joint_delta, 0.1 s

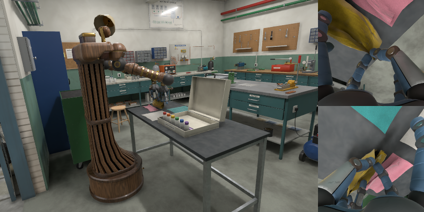R joints 33 70 -94 104 69 -91 -94, 628 -58 90, -1 0 -100, -97 25 1, 0, tips 0 2 176, 116 0 177, 0 21 175, -116 0 176. L joints 43 77 -102 109 74 -83 60, 620 146 88, 0 0 -100, -99 14 0, 0, tips 0 9 177, 116 0 177, 0 -10 177, -116 0 177. Torso joints 362. Base. Camera -444 -1877 590, 47 85 -26, 87 -49 -5

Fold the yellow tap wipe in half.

R491495497466492515479500t500515489i500500500m500479488r500500500 L487495494465496515482500t500483489i500500500m500525483r500500500 B500500500
